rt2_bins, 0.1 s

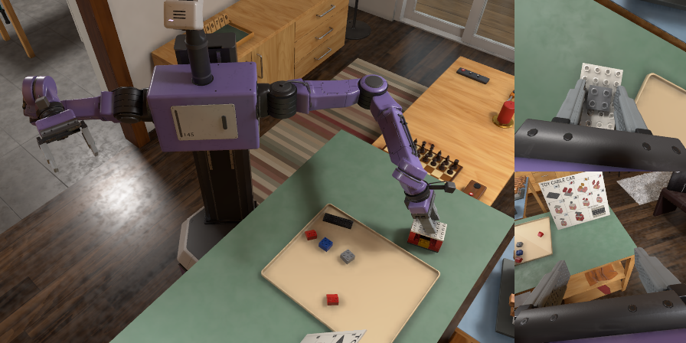R 410 -296 1198, 73 48 -48, 58 -81 7, 94. L 415 684 873, 20 45 -87, 91 -41 0, 42. Camera 1225 213 2033, -67 -4 -74, 0 100 -5

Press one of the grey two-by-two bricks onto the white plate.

0 128 128 128 128 128 128 0 128 128 128 128 128 128 141
